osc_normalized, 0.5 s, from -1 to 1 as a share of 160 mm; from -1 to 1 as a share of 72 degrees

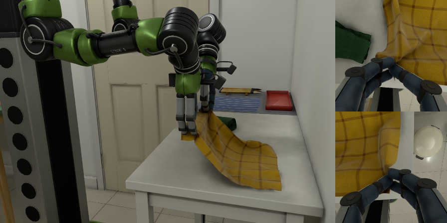R 487 -196 924, 0 0 -100, 0 -100 0, 0, tips 0 -7 145, 12 3 147, -12 4 147. L 488 8 924, 0 0 -100, 0 -100 0, 0, tips 0 6 145, 12 -3 146, -12 -3 146. Base. Camera 659 -854 1154, -31 91 -27, 95 32 -4

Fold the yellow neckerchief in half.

[-0.506, -0.001, -0.457, 0.000, 0.000, 0.000, 1.00, 0.000, 0.000, 0.000, 0.000, 0.000, 0.000, 0.000, 0.000, 0.000, -0.507, 0.002, -0.458, 0.000, 0.000, 0.000, 1.00, 0.000, 0.000, 0.000, 0.000, 0.000, 0.000, 0.000, 0.000, 0.000, 0.000, 0.000, 0.000]
